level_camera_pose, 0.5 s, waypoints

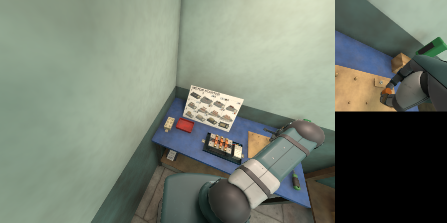R 765 845 419, 4 100 -2, 81 -2 58, 3, tips 15 35 124, 16 61 125, 7 44 64. Base. Camera 956, 0 78 63, 100 0 0
R691711355504600498581498558003t500500500i500500500m500500500 B500500500

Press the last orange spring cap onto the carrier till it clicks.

R666704362504600498573498568000t501507498i501494498m500501499
